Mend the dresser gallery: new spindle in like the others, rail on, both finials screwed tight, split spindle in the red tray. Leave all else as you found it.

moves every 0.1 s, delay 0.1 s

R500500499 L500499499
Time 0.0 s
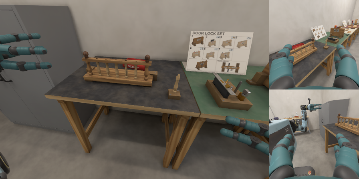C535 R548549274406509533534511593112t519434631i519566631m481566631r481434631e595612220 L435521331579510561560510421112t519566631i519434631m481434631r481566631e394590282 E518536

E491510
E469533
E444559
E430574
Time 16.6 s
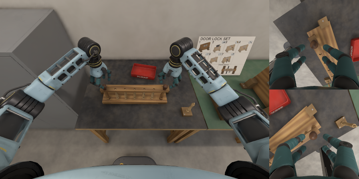C555 R548623352500600500581500441045t519469631i519531631m481531631r481469631e587586288 L458623352506600502549496587045t519531631i519469631m481469631r481531631e410580291 E500555

L534497497505516481500e490492498
L542494494507519475500e487491497
L549490491508520470500e485491495
L554484487510520465500e482490493
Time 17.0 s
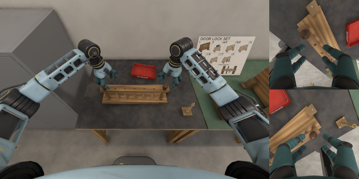C555 R548623352500600500581500441045t519469631i519531631m481531631r481469631e587586288 L472622351531595505562476575045t519531631i519469631m481469631r481531631e406577290 E500555

L557476484511519461500e480488492
L557468482512515457500e478486490
L553461483513510454500e476485488
L544454488513502453500e475485485
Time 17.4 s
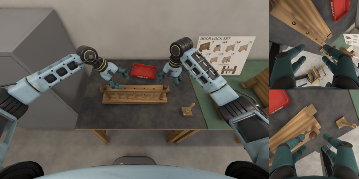C555 R548623352500600500581500441045t519469631i519531631m481531631r481469631e587586288 L490612346569572507555441559045t519531631i519469631m481469631r481531631e400573287 E500555

L530450497513492454500e474484483
L512451509512480456500e473483480
L490459523511468462500e473482478
L465474534507456470500e474484475
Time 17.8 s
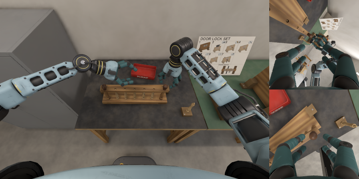C555 R548623352500600500581500441045t519469631i519531631m481531631r481469631e587586288 L495596349590532530511418556045t519531631i519469631m481469631r481531631e391567282 E500555

L437496541502446482500e474485472
L412521538495439495500e476486471
L405536532490440507500e483489478
L430529528489452516500e496492497
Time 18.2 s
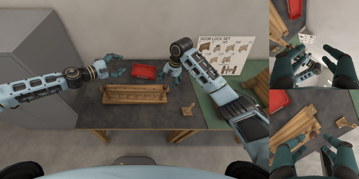C555 R548623352500600500581500441045t519469631i519531631m481531631r481469631e587586288 L474598362565525572473420553045t519530631i519469631m481469631r481531631e384562273 E500555

L469513526489470521500e510496517
L506500521487488524500e521499531
L532497515483500524500e531502540
L545510511478507525500e543513545
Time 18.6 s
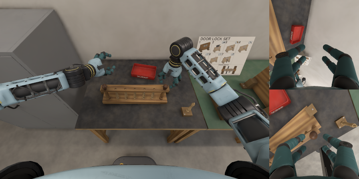C555 R548623352500600500581500441045t519469631i519531631m481531631r481469631e587586288 L470602370537549579481421559045t519531631i519469631m481469631r481531631e388562280 E500555

L542532509472506525500e556529545
L522552505467499526500e560542536
L493561497466492527500e556548522
L469560485465489528500e546546509
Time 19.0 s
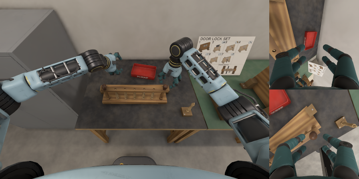C555 R547623352500600500581500441045t519469631i519531631m481531631r481469631e586586288 L476615373522577560498438579045t519531631i519469631m481469631r481531631e404572291 E500555

L455549472464494527500e533537501
L455530464465505523500e520523499
L461511463468516517500e510511499
L470498467472523511500e503502500
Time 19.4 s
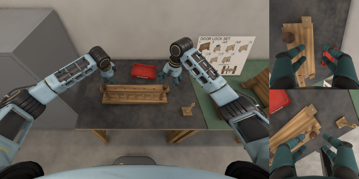C555 R548623352500600501581500441045t519469631i519531631m481531631r481469631e587586288 L462627362499597525515476596045t519531631i519469631m481469631r481531631e411581291 E500555

L477491472477525506500e500498501
L483489476481523503500e499496502
L487489481485519501500e499496502
L490491485489514500500e500497502
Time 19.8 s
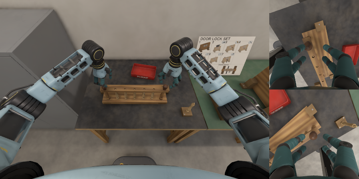C555 R548623352500600500581500441045t519469631i519531631m481531631r481469631e587586288 L457624354499600505539496592045t519531631i519469631m481469631r481531631e411580291 E500555

L493493490493509500500
L495496494496505500500
hold
L499499498499501500500
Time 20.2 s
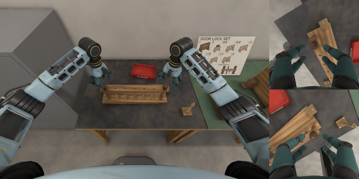C555 R548623352500600500581500441045t519469631i519531631m481531631r481469631e587586288 L455623352500600500544500590045t519531631i519469631m481469631r481531631e410580291 E500555

hold
L500499499
hold
R500501499t500505500i500495500m500495500r500505500 L500501499t500496500i500505500m500504500r500495500
R500512500499501500500t500512500i500488500m500488500r500512500 L499513500t500488500i500512500m500512500r500488500e499498500
R499526501t500512500i500488500m500488500r500512500 L498526501501500500500i500512500r500488500e498500499
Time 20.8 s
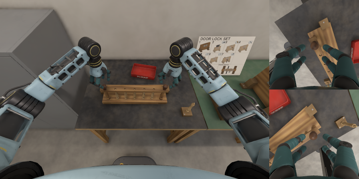C555 R548625352500600500580500440031t519477631i519524631m481524631r481476631e586586288 L455625353500600500545500589032t519524631i519476631m481475631r481524631e410580291 E500555

R498532501t500504499i500494499m500494499r500506499 L497532501t500496499i500504499m500504499r500496499
R498530500t500514495i500478492m500478492r500522492 L498530500t500488496i500520493m500519493r500480493
R499520499t500505499i500493498m500493498r500507498 L499520499t500497499i500506498m500505498r500494498
R500511498t500515495i500479491m500479491r500521491 Lt500485495i500523491m500523491r500477491
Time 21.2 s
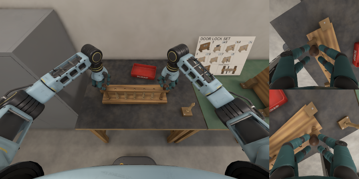C555 R547633352500600499580500440007t519487629i519510628m481510628r481490628e585589287 L455634353500600500545500589010t519515629i519489628m481487628r481512628e410581290 E500555

Rt500495503i500508504m500508504r500492504 Lt500478489i500531480m500531481r500469480
Rt500493503i500510505m500510505r500490505 Lm500530481
Rt500491504i500513506m500514506r500487506 Lt500509504i500489505m500487506r500512505
Ri500508503m500508503r500491503 Lt499514506i500485506m500482507r500515506
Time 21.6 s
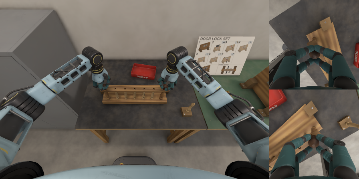C555 R547634352500600499580500440019t519482631i519517631m481517631r481483631e585589287 L455634353500600500545500589000t520507626i519493627m481495626r481507627e410581290 E500555

Rt500499500i500501500m500502500r500498500 Lt499516506i500483506m500480507r500517506
Rt500502499i500498499m500498499r500502499 Lt499510504r500515505
Rt500502499 L500500499t499500500i500498500m500499500r500502500
R500499499 L500500499t500496499i500503499m500504499r500497499
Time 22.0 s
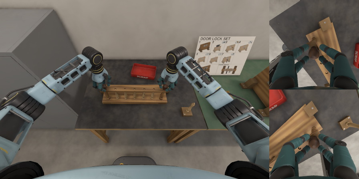C555 R547634352500600499580500440020t519482631i519518632m481518631r481482632e585589286 L455634353500600500545500589026t518521632i519479632m481478632r481522632e410581290 E500555

Li500505499m500506499r500494498
Lr500496499
hold
hold
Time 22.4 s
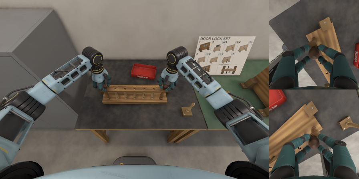C555 R547634352500600499580500440019t519482631i519518632m481517631r481482631e585589286 L455635353500600500545500589019t519518631i519483631m481482631r481518631e410581290 E500555

R500499499
hold
R500499499500499500500t500505500i500494500m500494500r500506500 L500499499500499500500t500494500i500506500m500505500r500495500
R500499499500497500500 L500499498500497500500
R500499499500493500500t500505500i500494500r500506500 L500499498500493500500t500494500i500506500m500505500r500495500
R501499498500486500500t500506500i500494500m500494500r500506500 L500499498500486500500t500494500i500506500m500505500r500495500
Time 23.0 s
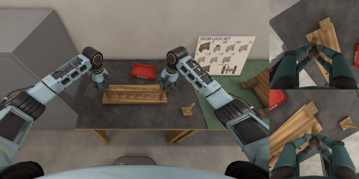C555 R547634352500600499582500442010t519487631i519513632m481513631r481487632e585589287 L455635353500600500542500591009t519512631i519488631m481487631r481513631e410581290 E500555

R501499498500475500500t500505500i500494500m500499500r500506500 L500499498500475500500t500494500i500506500m500506500r500495500
R501499498500461500500t500502499i500498499m500498499r500502499 L500499499500461500500t500499499i500502499m500502499r500499499
R500499498500447500500t500503498i500494497m500494497r500506497 L501499498500447500500t500497498i500506497m500506497r500495498
R500499498500437501500t500506497i500490495m500489495r500511494 L501499499500436500500t500494496i500510494m500511494r500490495
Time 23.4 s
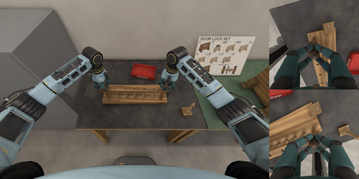C555 R547634352500600499597499474004t519490631i519510631m481511631r481489632e586588287 L454634353500600500508500600003t519509631i519491631m481488631r481511631e411583289 E500555

R500499498500430501500t500507496i500486493m500487494r500515493e508487505 L501499499500430500500t500492496i500513494m500514494r500487494
R500498499500427501500t499507497i500487494m500489495r500513494 L500498499500427500500t500492497
R500498499500425501500m500489495 L500498499501425500500
R500498499500424501500r500511495 L500498499501424500500
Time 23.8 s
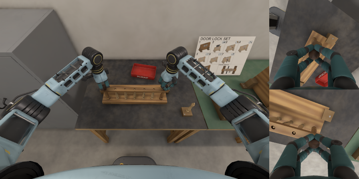C555 R547634352500600499588500548000t519493630i519508630m481507630r481492630e589584288 L454635353500600500437500578000t520507630i519492630m481492630r481508630e413586288 E500555

R500498498500424501500 L500498499501424500500
R500498498500424501500 L500498499500424500500
R500498498500425501500e505487505 L500498499500425500500
R500498498500425501500 L500498499500424500500
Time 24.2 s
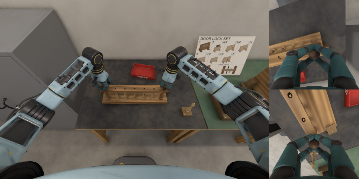C555 R547634352500600500525500597000t519493630i519508630m481507630r481492630e591581289 L455635353500600500400500508000t520506630i519492630m481492630r481508630e416590287 E500555

R500498498500424500500 L500498498501424500500
R501498498500424500500 L500498498501424500500
R501498498500424500500 L500498498501425500500
R501498498500424500500 L500498498501425500500
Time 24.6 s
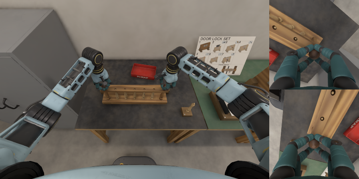C555 R547634352500600500439500579000t519493630i519508630m481507630r481492630e592578290 L455635353500600500433500426000t520507630i519492630m481492630r481508630e421594285 E500555

R501498498500425501500 L500498498500424500500
R501498498500425500500 L500498498500424499500
R501498498500425500500 L500498498500424500500
R501498498500424500500e501489505 L500498498501424500500
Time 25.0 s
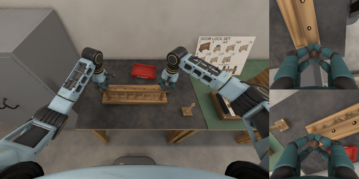C555 R547634352500600500402500521000t519493630i519508630m481507630r481492630e593576290 L455635353500600500498500400000t520507630i519492630m481493630r481508630e427598283 E500555

R501498498500424500500 L500498498501424500500
R501498498499424500500 L500498498501425500500
R501498498500424500500 L500498498500425500500
R501498499500424500500 L501498498500425500500
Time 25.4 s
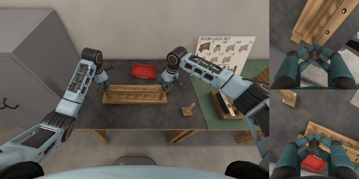C555 R547634352500600500424500435000t519493630i519508630m481507630r481492630e594573291 L454635353500600500578500437000t520507630i519493630m481493630r481508630e434601281 E500555

R501498499500424500500 L501498498500424500500
R501498499500425500500 L501498498500424500500
R501498499500425500500 L501498499500424500500
R501498499500425500500e500491503 L501498499500425501500
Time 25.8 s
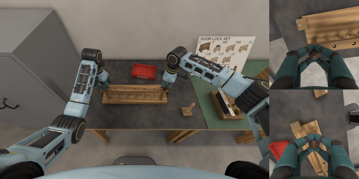C555 R547634352500600499495499400000t519493630i519508630m481507630r481492630e594571292 L454635353501600500599499513000t520507630i519493630m481493630r481508630e443603280 E500555

R501498499500434500500 L501498499500435501500
R501498499500455500500 L501498499500456501500
hold
hold
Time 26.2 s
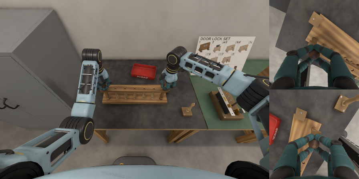C555 R547634352500600499541499409000t519493630i519508630m481507630r481492630e594569292 L455635353500600500583500556000t520506630i519492630m481493630r481508630e449603279 E500555

Lt499495498i500510496m500508497r500491497
Lt499496498i500508496m500506497r500493497
Lm500507497
R501498499500501500500i500490495m500491496r500510495 Lt499497499i500507497m500506498r500494498
R501498499500503500500t499499500i500496498m500498499r500504498 L500498499500503500500t499502500i500502498m500501499r500499499
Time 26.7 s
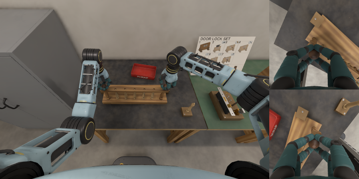C555 R547634352500600499543499410000t519493630i519508630m481507630r481492630e594569292 L455635353500600500581500558000t520507630i519492631m481492630r481508630e450602280 E500555

R501498499500508500500t499493501i500505500m500506501r500495500 L500498499500507500500t499507501i500495500m500494500r500506501
R501498499501515500500t499491501i500508501m500509501r500492501 L500498499500514500500t499509501i500492501m500492501r500508501e491500502
R501498499501526500500t499491501i500509501m500510501r500491501 L500498499501525500500t499509501i500492501m500491501r500508501
R500499499500540500500t500494501i500508501m500508501r500493501 L499499499500539500500i500493500r500506500
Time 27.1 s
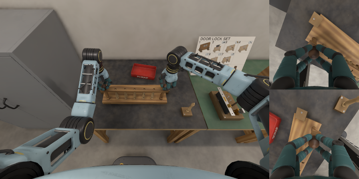C555 R547634352500600500527500404016t518484631i519515631m481516631r481484631e594569292 L455634353500600500590500543016t519516631i519485631m481484631r481515631e448602280 E500555

R500499499500553500500t500498500i500503500m500503500 L500500499500553500500t500502500i500497500m500497500r500502500
R499499499500564500500t500501500r500499500 L499500499500563500500i500499500m500499500
R499499499500570499500i500499500m500499500r500501500 L499500498500570500500t500499500i500501500m500501500
R499499498500573499500i500499500e497504500 L499499498500573500500
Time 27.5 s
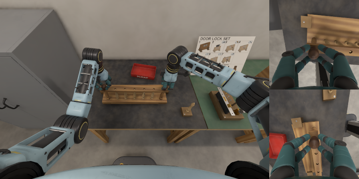C555 R547634352500600500461500408018t518484631i519517631m481517631r481483631e594571292 L455634353499600501598501478018t519517631i519483631m481483631r481517631e441602281 E500555

R500499499500575499500 L499499498500575500500
R499500499500575500500 L499500498499575500500
R499500499500576500500 L499500498499575500500
R500500498500575500500 L499500499499575499500
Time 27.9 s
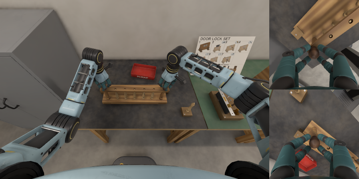C555 R547634352500600500407500465017t518484631i519517631m481517631r481483631e593573291 L455634353499600501552501414017t519516631i519483631m481484631r481517631e433601282 E500555

R500499499500576500500 L499499499499575499500
R500499498500576500500 L499499499499575500500
R500499499500576499500e496506499 L499499499500575500500
R500499499500575499500 L499500499500576500500
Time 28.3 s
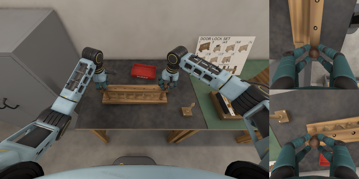C555 R547634352500600499406500534017t518484631i519517631m481517631r481483631e593576291 L455634353499600501483501401017t519516631i519483631m481484631r481517631e426598284 E500555

R500499499500575499500 L500500498499576500500
R500500499500575500500 L500500498499576500500
R499500498500576500500 L500499499499575500500
R500499499501576500500e496508498 L499499499499575500500
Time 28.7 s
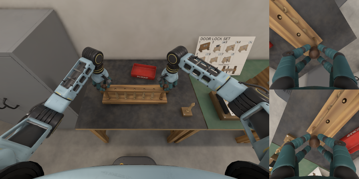C555 R547634352500600499460501592017t518484631i519517631m481517631r481483631e592578290 L455634353499600501417500445017t519516631i519483631m481484631r481517631e420594286 E500555

R500499498500576499500 L499499499499575500500
R500499499500576499500 L499499499500575500500
R500500498500576499500 L500499498500576500500
R500500499501575499500 L500499499500576500500
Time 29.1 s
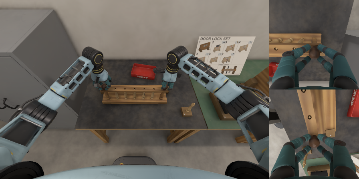C555 R547634352500600499548501587017t518484631i519517631m481517631r481483631e590581289 L455634353500600501405499532017t519516631i519483631m481484631r481517631e416590287 E500555

R500499499501575499500e494509498 L500499498499576500500
R500499499501575499500 L499499499500575500500
R500499498500576500500 L499499499500575500500
R499500498500576500500 L500499499500575500500
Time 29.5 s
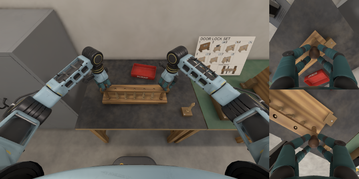C555 R547634352500600499597500525017t518484631i519517631m481517631r481483631e589584288 L455634353500600501458499591017t519516631i519483631m481484631r481517631e412585289 E500555

R500500499500576500500 L500499498500576500500
R500500499500576499500e491510497 L500500499500576500500
R500500499500565499500 L500499499500565500500
R500499499500544499500 L500500499500544500500
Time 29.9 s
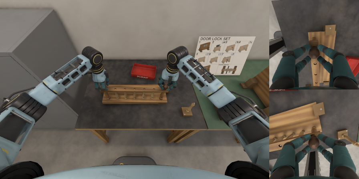C555 R547634352499600499591500457017t518484631i519517631m481517631r481483631e586588287 L455634353500600500526500597017t519516631i519483631m481484631r481517631e410582290 E500555

hold
hold
hold
hold
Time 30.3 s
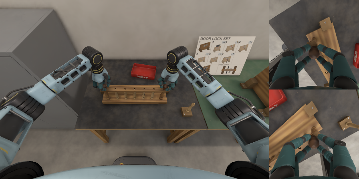C555 R547634352500600499580500440017t518484631i519517631m481517631r481483631e585589287 L455634353500600500544500590017t519516631i519483631m481484631r481517631e410581290 E500555

hold
R500499498500498500500t500505500i500495500m500495500r500505500 L500499499500498500500t500495500i500505500m500505500r500495500
R500500498500495500500 L500499499500495500500
R500500498501489500500t500505500i500495500m500495500r500505500 L500499498500489500500t500495500i500505500m500505500r500495500
R500500499501481500500t501500500i500495500m500495500r500506500 L500499498500481500500t500495500i500505500m500505500r500495500
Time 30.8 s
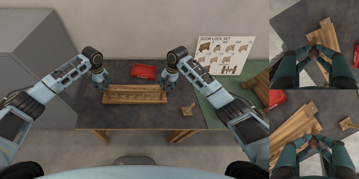C555 R547634352500600499583500444009t519488631i519512631m481513631r481487631e586588287 L455634353500600500540500591009t519512631i519487631m481488631r481512631e410581290 E500555

R500500499500467500500t500499500i500495500m500495500r500506500 L500499498500467500500t500499500i500505500m500505500r500495500
R500500499500453500500i500499500m500495500r500501500 L500499499500453500500t500498499i500502499m500502499r500498499
R501499499500440500500t500504499i500495498m500497499r500504498 L500499499500440500500t500495497i500506497m500507496r500494497
R501499499500432501500t500507497i500490495m500493496r500509495 L500499499500432500500t500491496i500510495m500511494r500490495
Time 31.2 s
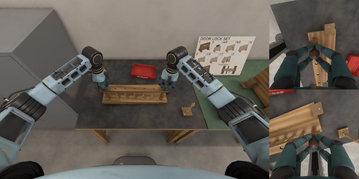C555 R547634352500600499599500484008t519487631i519512632m481508631r481490632e587587287 L455634353500600500499500600005t519511631i519490631m481489631r481510631e411583290 E500555

R500499499500427501500t500510496i500485493m500490494r500514493e508486505 L500499499500427500500t500491496i500511495m500513494r500488495
R500499499500425501500r500512494 L500499499500425500500i500511495r500489495
R500498499500425501500r500511495 L500498499500424500500
R500498499500425501500 L500498498500424500500
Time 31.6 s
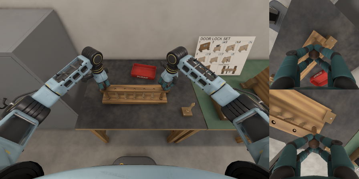C555 R547634352500600500575500566001t520492630i519509631m481507629r481492630e589583288 L454634353500600500421500562000t519507630i519492630m481492630r481508630e413587288 E500555

R500498498500425501500 L500498499500424500500
R500498498500424501500 L500498499500425500500
R500498498500424500500 L500498499501425500500
R500498498500424500500e503488505 L500498498501424500500
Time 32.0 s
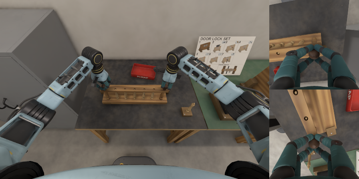C555 R547634352500600500504500600001t520492629i519509631m481507629r481493630e591580289 L455634353500600500401500486000t519507630i519492630m481493630r481508630e417591286 E500555

R500498498500424500500 L500498498501424500500
R500498498500424501500 L500498498500424500500
R500498498500424501500 L500498498500424500500
R500498498500425500500 L500498498500424500500
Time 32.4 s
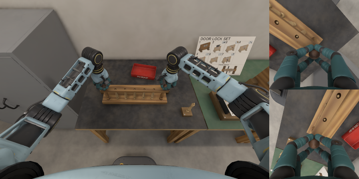C555 R547634352500600500430500571000t520492629i519509631m481507629r481493630e593577290 L455634353500600500443500418000t519507630i519492630m481493630r481508630e421595285 E500555

R500498498500425500500 L500498498501424500500
R500498498500425500500 L500498498501425500500
R501498498500424500500 L500498498501425500500
R501498498500424500500e501489505 L500498498500425500500
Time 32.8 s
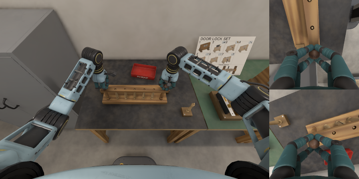C555 R547634352500600500400500509000t520492629i519509631m481507629r481493630e593575290 L455634353500600500510500400000t519507630i519492630m481493630r481508630e427598283 E500555

R501498498500424500500 L500498498500424500500
R501498498500424500500 L500498498500424500500
R501498498500424500500 L501498498501424500500
R501498498500424500500 L501498498501424500500
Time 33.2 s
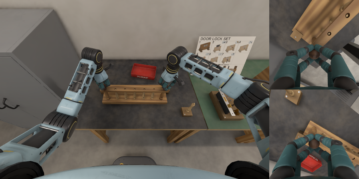C555 R547634352500600500426500433000t520492629i519509631m481507629r481493630e594572291 L454634353500600500579500439000t519507630i519492630m481493630r481508630e435601281 E500555

R501498498500425500500 L501498498501425500500
R501498498500425500500 L501498499500425500500e526501499
R501498498500424500500 L501498499500425500500
R501498499500428500500 L500498499500428501500
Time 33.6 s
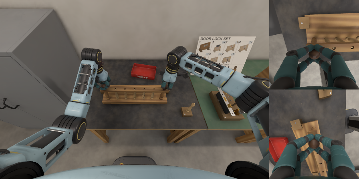C555 R547634352500600500497500400000t520492629i519509630m481507629r481493630e594570292 L455634353501600500599499515000t519507629i519492630m481493630r481508630e444603280 E500555

R501498499500447500500 L500498499500447501500
R501498499500469500500 L500498499500469501500
hold
Lt499495498i500508496m500508496r500492496
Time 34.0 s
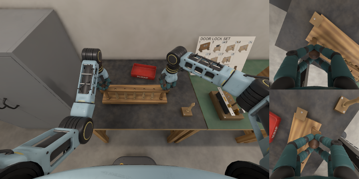C555 R547634352500600499542499409000t520492629i519508630m481507629r481493630e594570292 L454634353500600500582500558000t519507629i519492630m481493630r481508630e448603280 E500555

Lt499497499i500506497m500506497r500494497
hold
Rt499505498m500491496
R501498499500502500500t499502499i500493497m500495498r500506497 L500498499501502500500t499500500i500503499m500503499r500497499
R501498499500505500500t499496501i500501499m500503500r500498500 L500498499501505500500t499505501i500497500m500497500r500503500
